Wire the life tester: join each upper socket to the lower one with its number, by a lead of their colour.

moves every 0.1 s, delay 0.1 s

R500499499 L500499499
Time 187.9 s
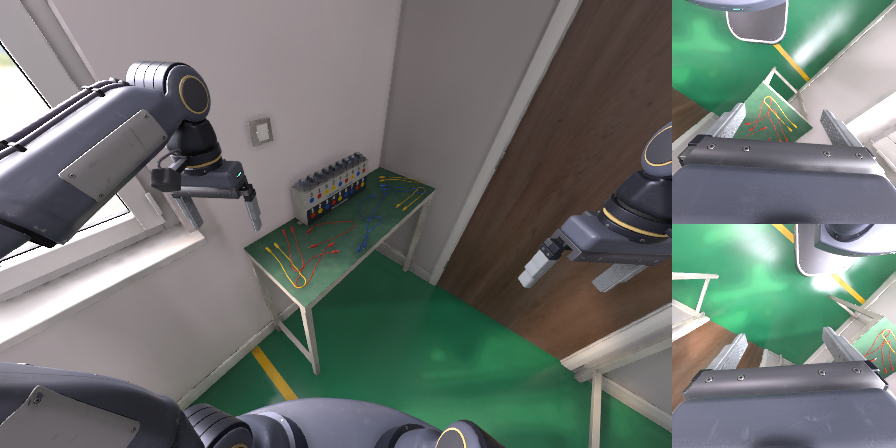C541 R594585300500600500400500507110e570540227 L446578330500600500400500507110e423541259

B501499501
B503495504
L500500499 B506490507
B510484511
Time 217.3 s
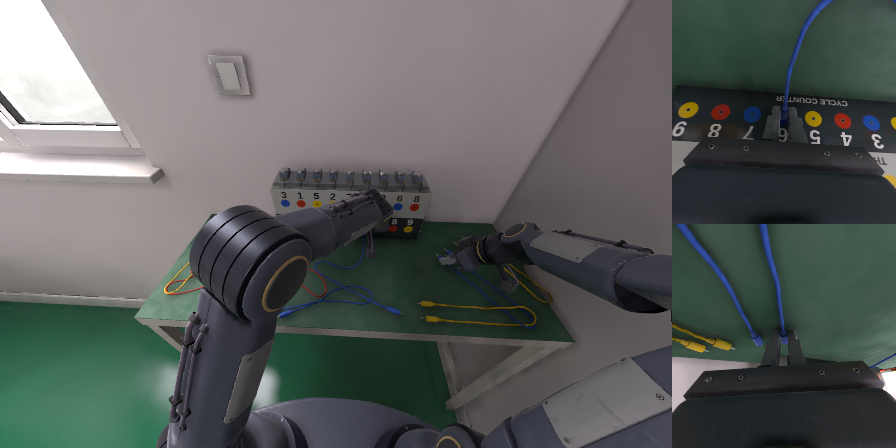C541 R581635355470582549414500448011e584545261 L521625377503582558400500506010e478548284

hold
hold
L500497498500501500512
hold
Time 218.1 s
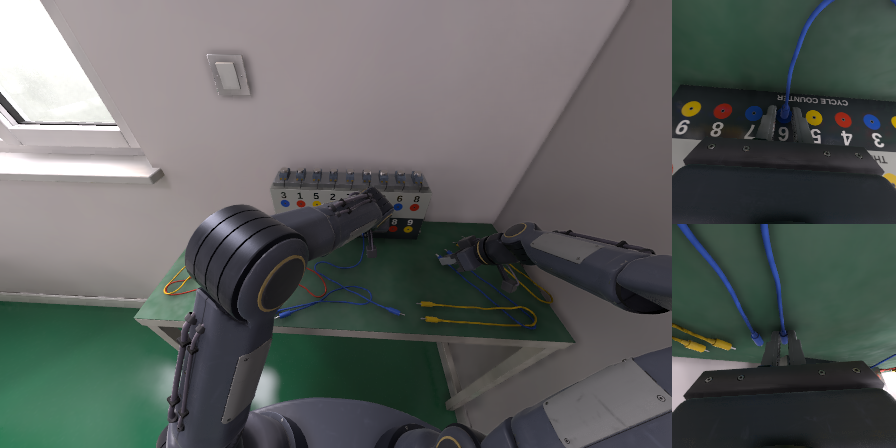C541 R581635355470582549414500448011e584545261 L522624377504582557400500507022e477548283

hold
R499496499 L498498498
R499492498 L498494495
R497481497500501500500 L496485490500499500500
R492472495502503501500 L491478486499497500500
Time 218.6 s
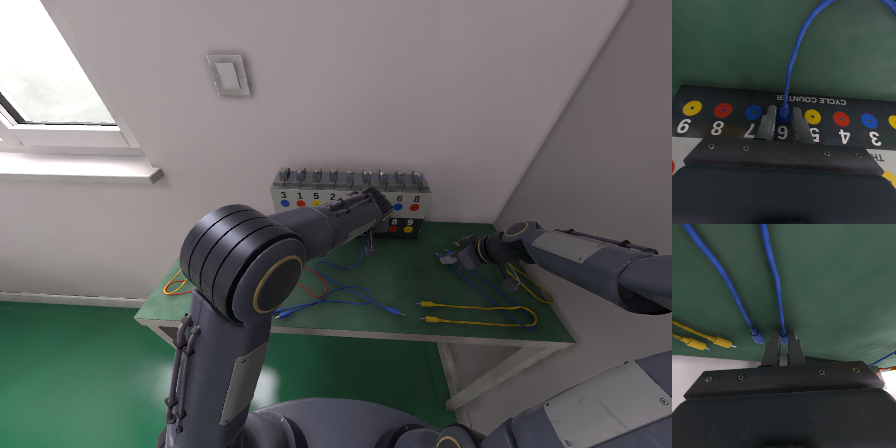C541 R581633354470582549414500448011e584545260 L521623375504582557400500507022e477547283

R476470493505509502500 L476477486495490500500
R460476491507513503500 L461482489491484500500
R455482493506515503500 L455487493490482499500
R459487496504513502500 L458491494490483498500
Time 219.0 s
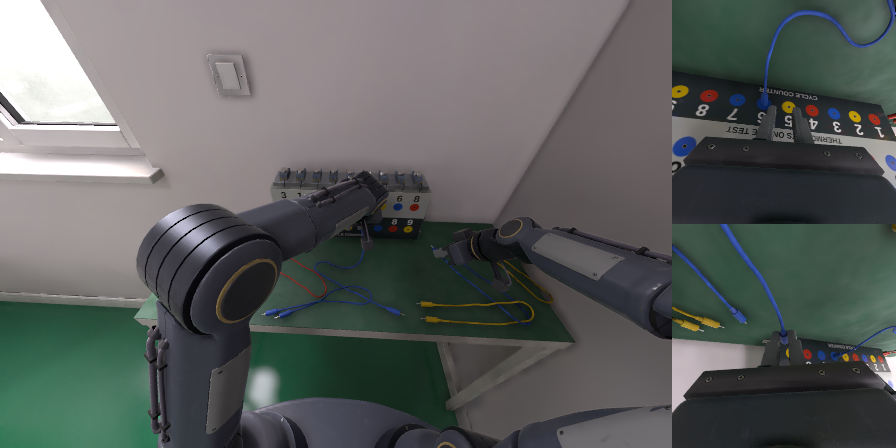C541 R570623352475578558408500461011e580542250 L510615371495586550400500491022e472544279

R464489499503512502500 L462493496491484498500
R464490501502512501500 L462493496492483498500
R464489504500513501500 L463495495494482499500
R465490507498513500500 L465496495496481499500
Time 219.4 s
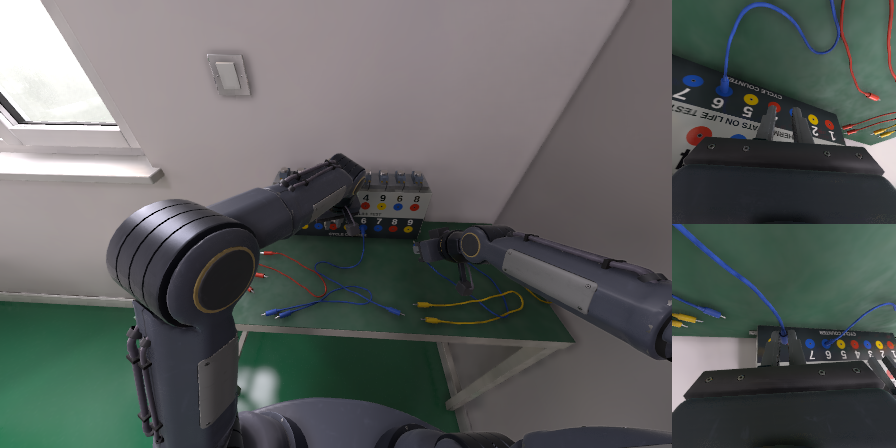C541 R555619352485575564403500477011e579541245 L495612369488592537405500468022e466543280

R466490509497513500500 L466497496496481499500
R463490513496514500500 L460498495498475499500
R459490518493515500500 L454500494500468499500
R466496523493513500500 L454503493502464502500
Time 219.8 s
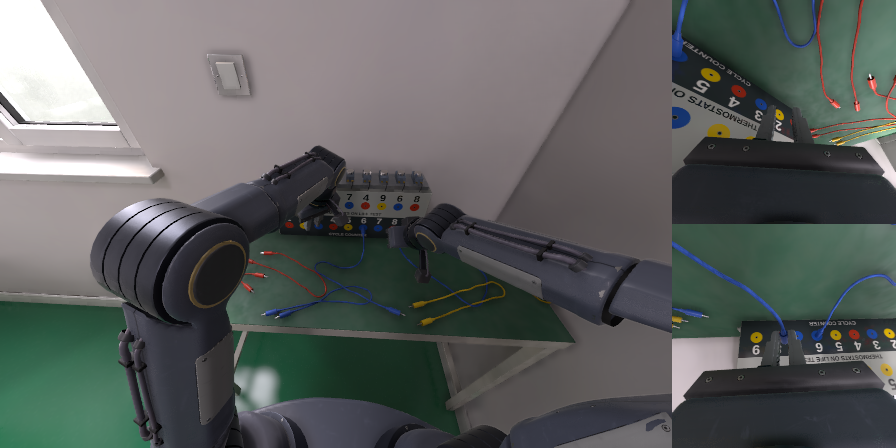C541 R540615357497578562400500495011e576541253 L480612368479594528420500440022e464542280

R479504526496509500500 L459506493503463505500
R492507521 L466509493505463509500
R497505511 L471511492505464511500
R500502504 L476513492504467512500
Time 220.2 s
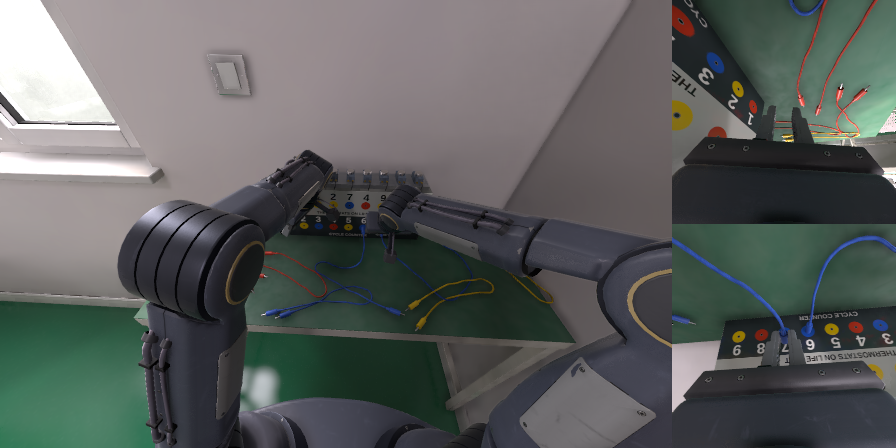C541 R533616366503582557400500506011e569542268 L464615365460590517460500408022e468544280

R500500501500500500500 L479514492503471512500
L482517494502478510500
R500499499 L484521496501487506500
L488520497
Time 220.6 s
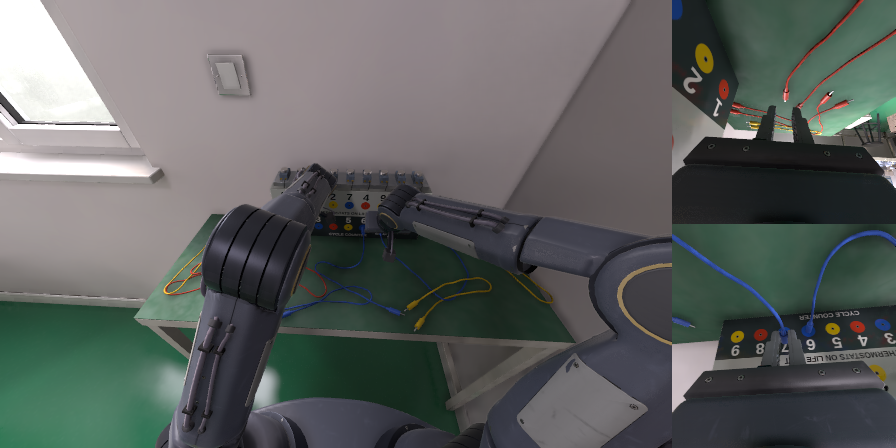C541 R533616367503582557400500506011e568542269 L456621363443582502496500400022e479550286

L493512499
L498504499
L499501499
hold
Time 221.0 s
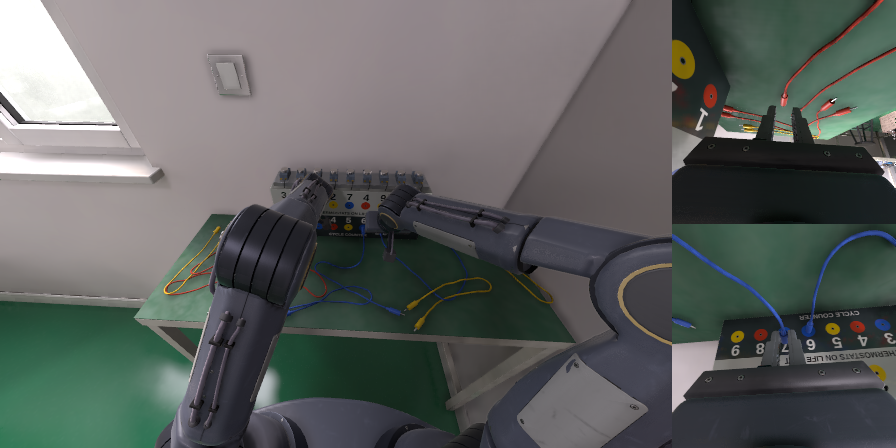C541 R533616367503582557400500506011e568542269 L453626362442582501499500400022e480551289

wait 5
L501500500
hold
hold
hold
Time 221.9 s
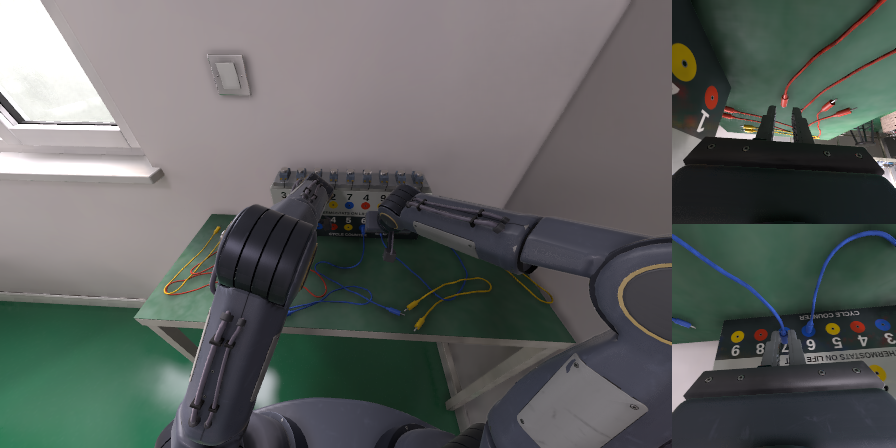C541 R533616367503582557400500506011e568542269 L454626363442582501499500400022e480551289

R500502500 L498501499
R500507502 L496505499
R500514505 L492511499
R500519508500501500500 L490516499500501500500
R501517511 L488518499
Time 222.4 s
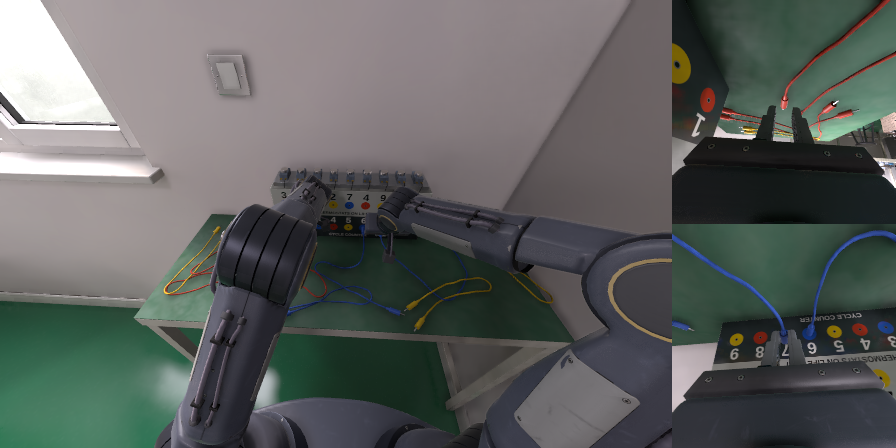C541 R533619368503582557400500506011e567542271 L452628363442582501499500400022e480552289

R501512512 L490515499
R501506513 L492510499
R501502513502500500500 L496506499500500500478
R501498516504500500500
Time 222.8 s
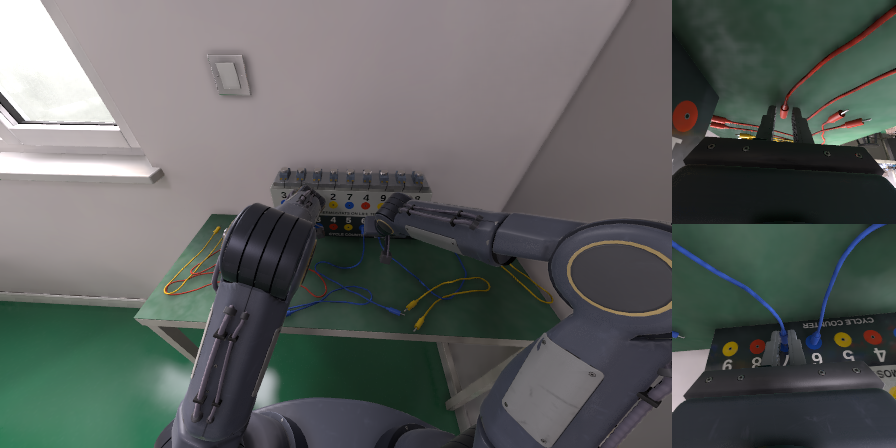C541 R533625373503582557400500507011e565544277 L448635363442582501498500400022e480553291

R501498518505500500500
R501498520505500500500
R501498519505500500500
R501498510503500500500
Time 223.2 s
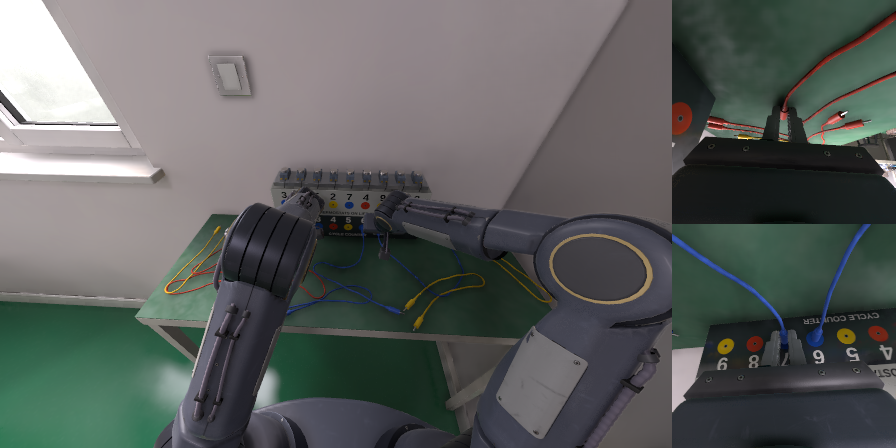C541 R533625377503581559400500507011e564545280 L448635363442582501498500400010e480553293

R500498505501500500500
R500499501500500500500
R500499498500500500500
R500499498500500500500
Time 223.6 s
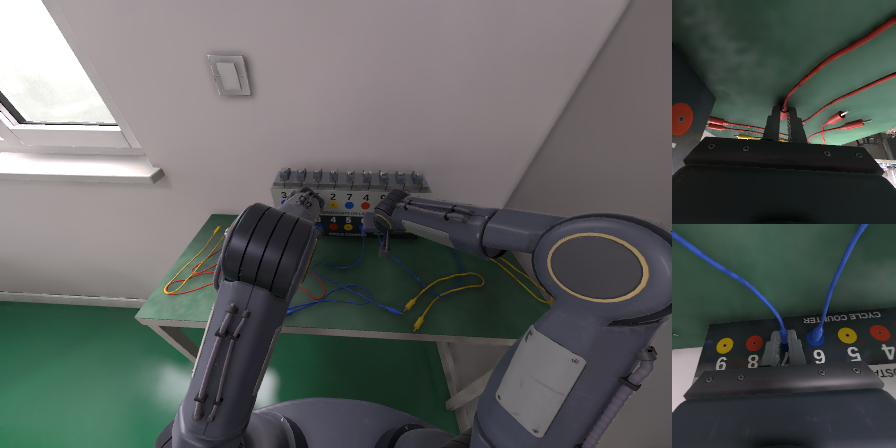C541 R534625377504582557400500507011e564545280 L448635363442582501498500400010e480553292

hold
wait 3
R499499498500500500511
hold
hold
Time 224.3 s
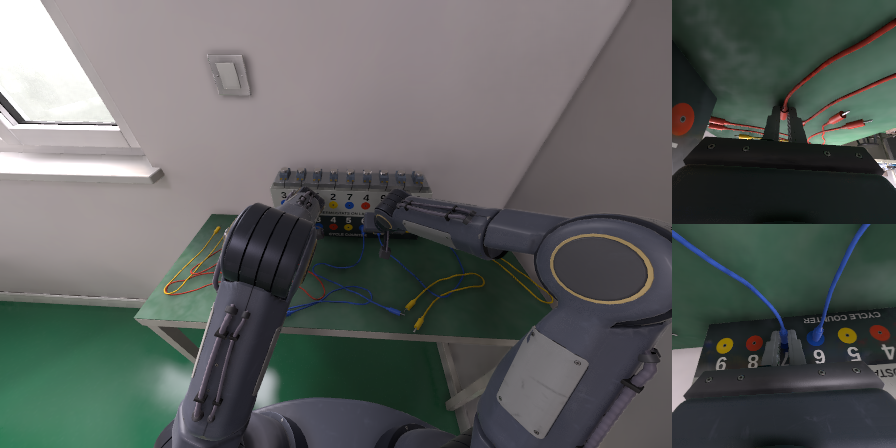C541 R534625376504582558400500507011e565545279 L448635363442582501498500400010e480553291

R500499498
hold
hold
R499498499
R499496497
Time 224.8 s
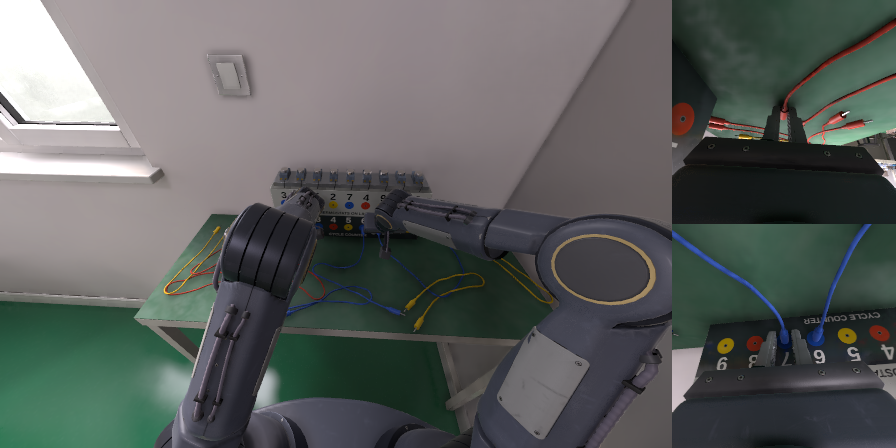C541 R534625376504582557400500507022e565545279 L448635363442582501498500400010e480553291

R499490493 L499499499
R500481488499500500500 L500497499
R506470487497499500500 L502489499500501500500
R515459488495497500500 L506477499500503500500
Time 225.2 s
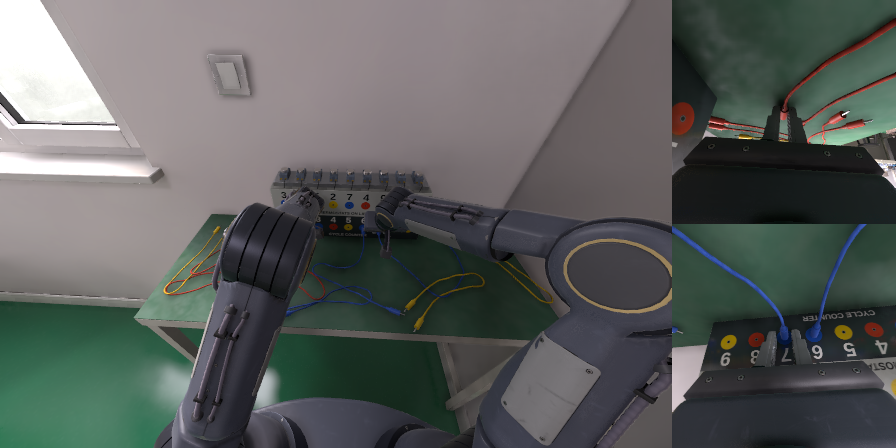C541 R534621374504582557400500507022e566544276 L448635363442582501498500400010e480553291

R525451491492496500500 L517472499501508503500
R530447493490495500500 L532477500501515506500
R534443494488495500500 L547483500502523509500
R536441494487495500500 L557486500503529511500
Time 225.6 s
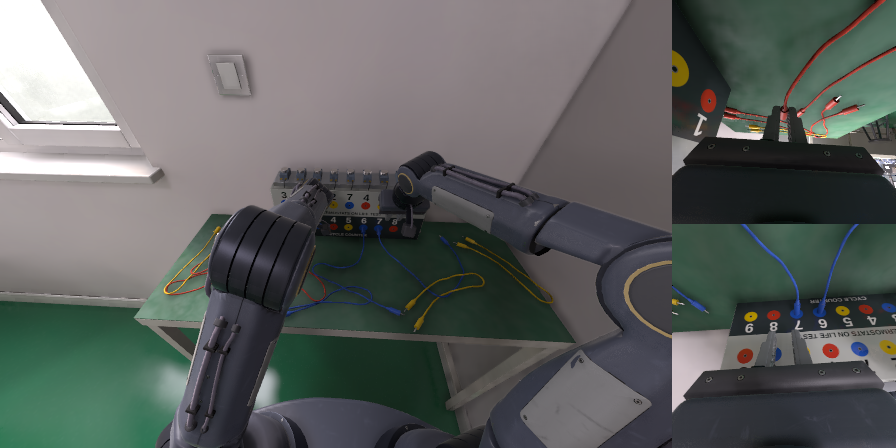C541 R542603370501587549400500502022e572543270 L455626363440580508487500401010e481550285

R539446494488493500500 L563488500504532510500
R547454495490489499500 L567489500503534508500
R556468495492484499500 L570489500503534505500
R562485494495480499500 L570489499502534502500
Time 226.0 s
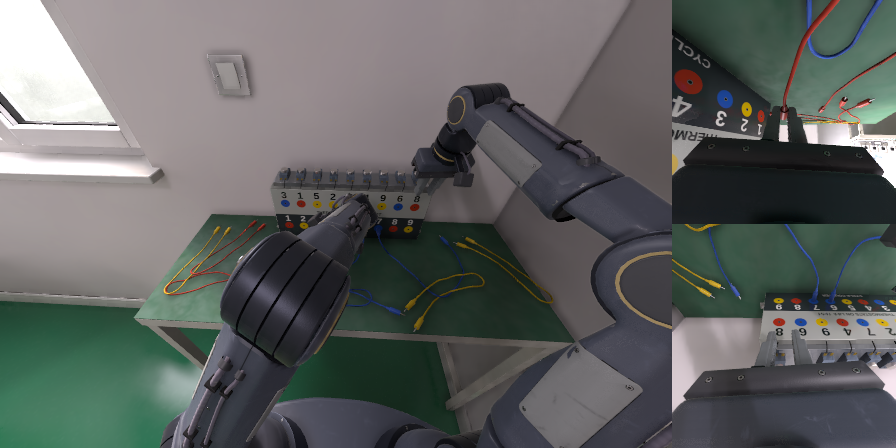C541 R559581368496594534400499491022e574545273 L479621363440570538446500416010e489549273

R563505495499478499500 L571490498500534499500
R559522496503477500500 L572490497497534498500
R549537497505477502504 L571490496495533497500
R540549498507479503500 L570491496492533496500
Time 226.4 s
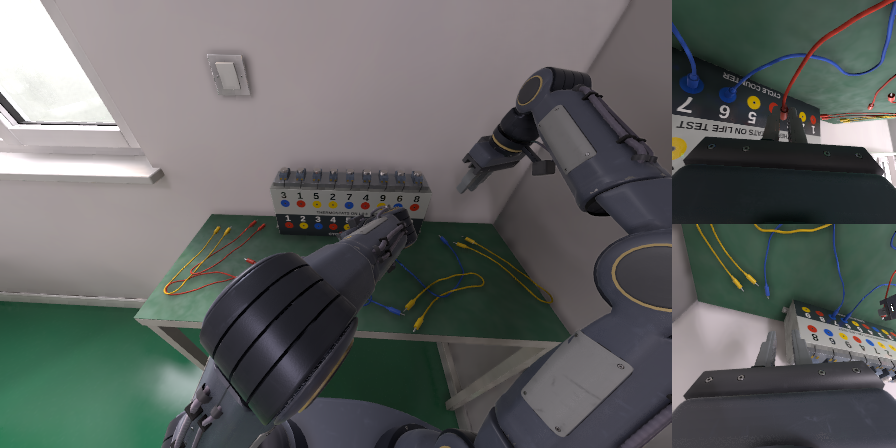C541 R583581366487595528407499462022e581548275 L509617362464570562413499450010e488547266

R533555498509480504500 L565493496490531496500
R531556498509481505500 L558494496490528497500
R530555498508482506500 L547498501491523498500
R525552498506484506500 L531506512494515499500
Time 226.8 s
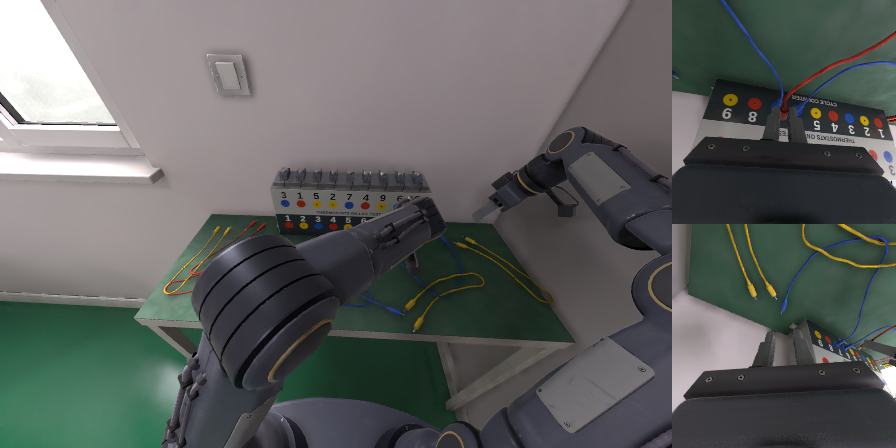C541 R599603365473590533422499437026e591552271 L536614361495578562400500492010e485547271

R515543500505488504500 L514509516497507500500
R505536503503493502500 L505507512
R498524503501497501500 L500502504
R496514502500499500500 L498501501
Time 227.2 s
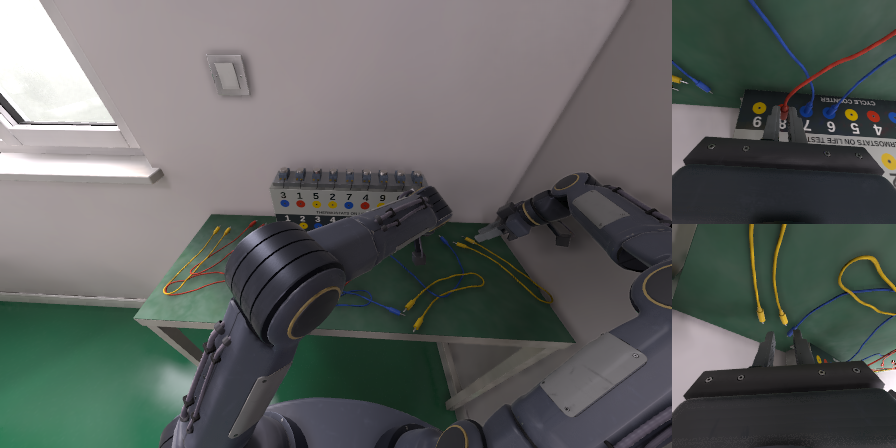C541 R606622366461586533434499425026e599559274 L545616365503582557400500506010e487550279

R498505501
hold
hold
R499499499
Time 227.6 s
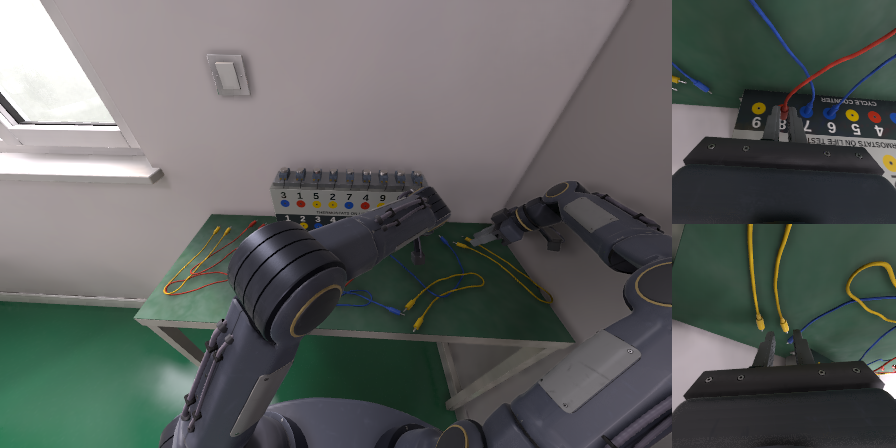C541 R605626367460586533435499424026e600560276 L545617366503582558400500506010e487550280

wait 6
R498501500 L498502501
R496504501 L499506503
R493511503501501500500 L499513506
R492516505501502499500 L500517509500501499500
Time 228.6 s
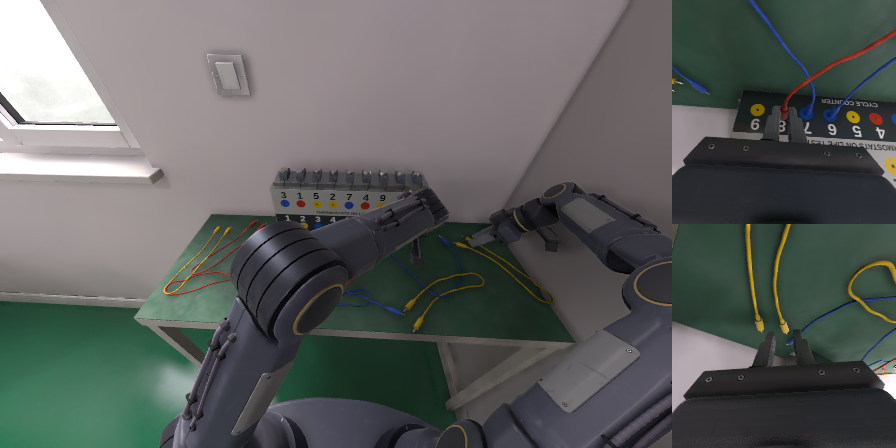C541 R604627367461586533435499424026e600560276 L545619367503582558400500506010e487551280

R491517506 L499516511
R492515506 L500510513
R494510503 L500504513
R496506501501500500474 L500501514501500500500
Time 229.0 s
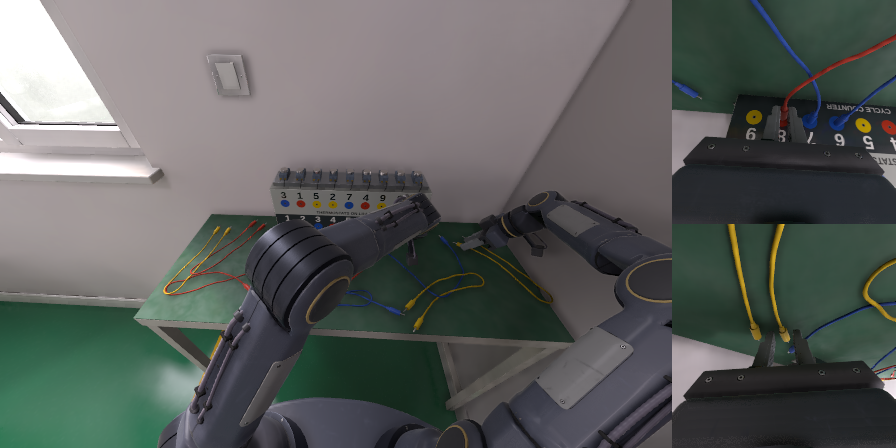C541 R601634370462586534434500425026e600561278 L545624372504582557400500507010e489553284

L500499515503500500500
R499500500 L500498519505500499500
L500497519506500499500
L500497519
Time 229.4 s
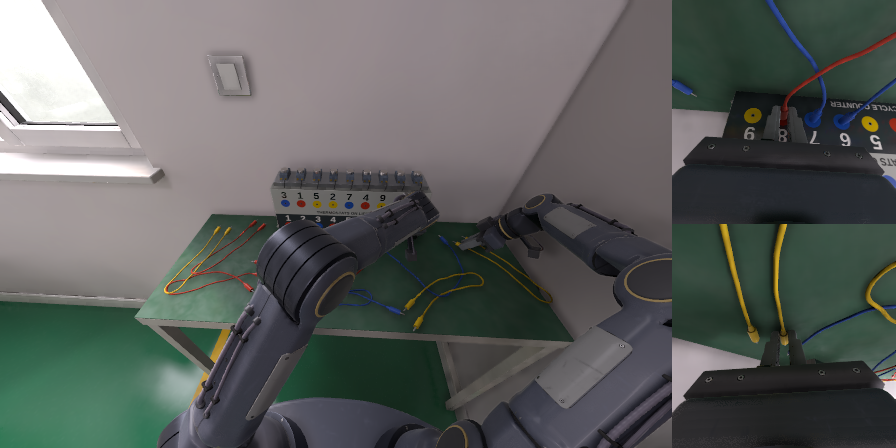C541 R601635370462585535434501425011e600562279 L545625376504581558400500506010e491556287

L499497512503501499500
L499498507502501499500
L499498503501501499500
L499498500499500499500
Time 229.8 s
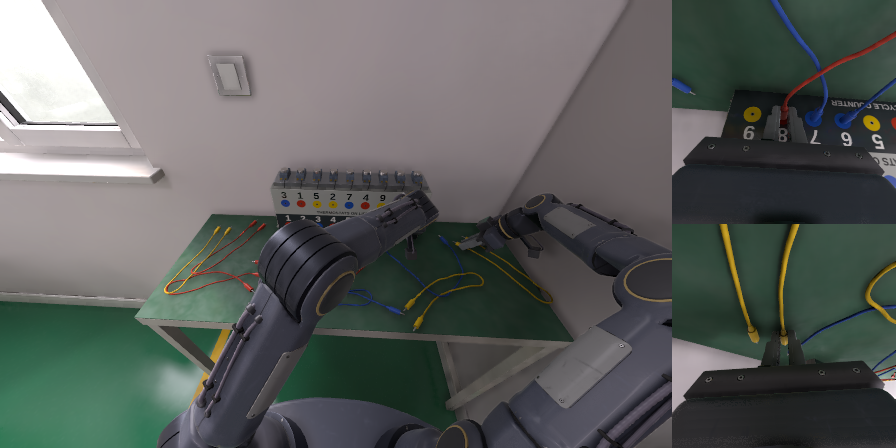C541 R601635370461586535434501425010e600562279 L545625376504581558400500506010e491556288

L499498500
R499500500500501500500
hold
R499500500
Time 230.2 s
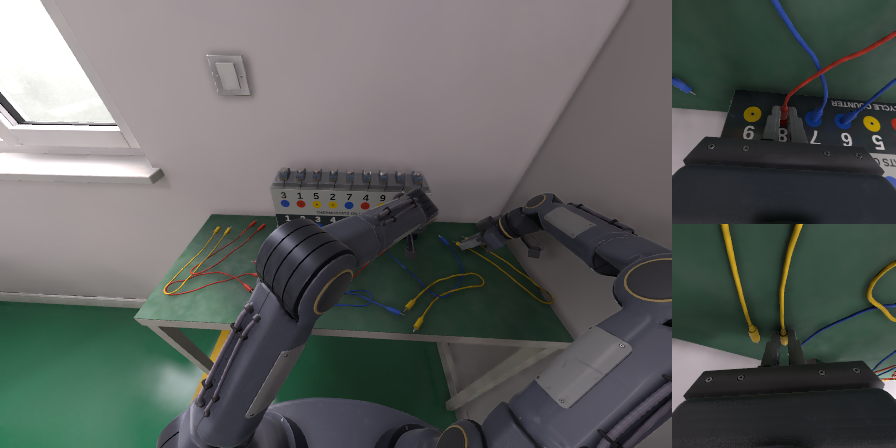C541 R601635370461586535433500426010e600562278 L545625376504582557400501506010e490556288

L499498500501501500512
hold
hold
hold
L499499500500500500500
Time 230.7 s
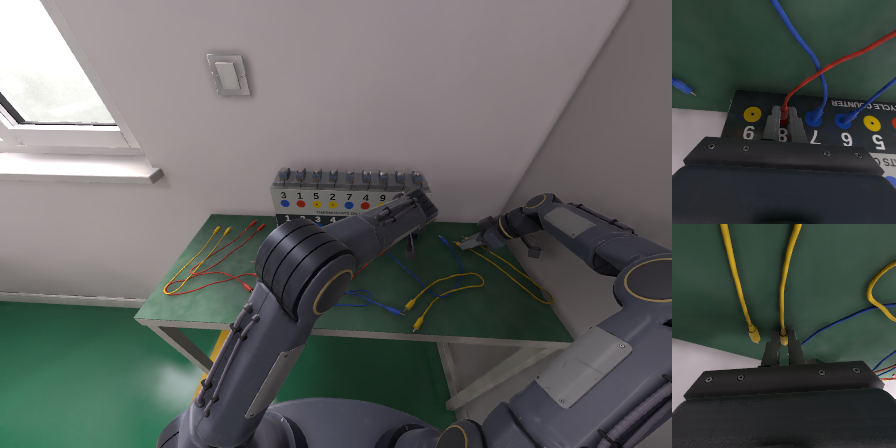C541 R601635370461586535433500426010e600562278 L545625376504582557400500507014e490556287

L499499499
hold
R499498499 L499497497
R499494499 L498494496
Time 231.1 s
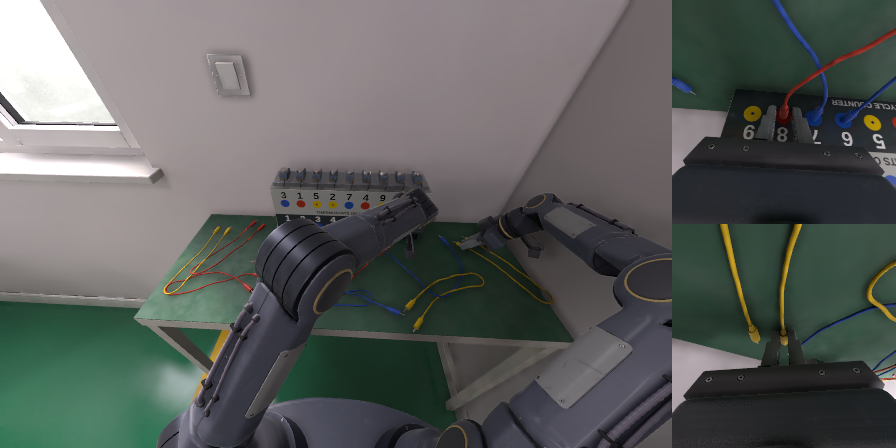C541 R601635370461586535433500426010e600562278 L545625376504582557400500507022e490556288

R498483498500501500500 L496486490500499500500
R494472496500504500500 L491480485498497500500
R480470493500511500500 L476483482494491500500
R465474491500520500500 L460490482490484500500
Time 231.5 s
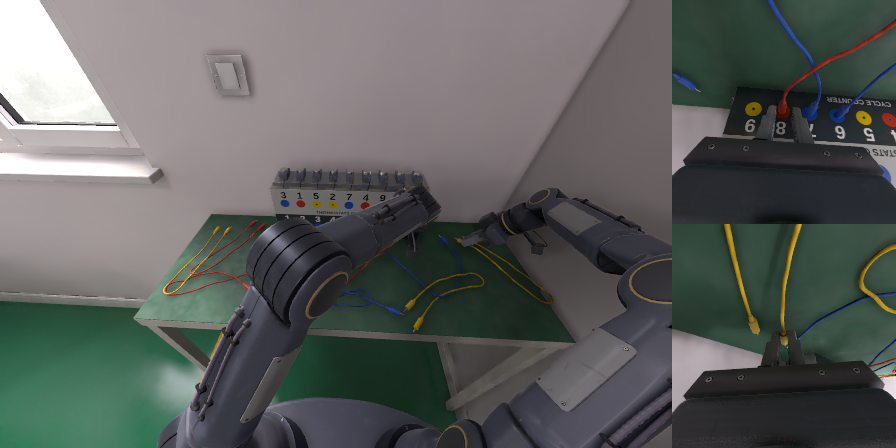C541 R600630369462586535432500427010e598559276 L544620372503583556400500505022e488553285

R452479489500527500500 L446498483486478499500
R447481487500530500500 L440501483485475497500
R446482487500530500500 L437502485488474497500
R448482487499529500500 L440501485492474497500
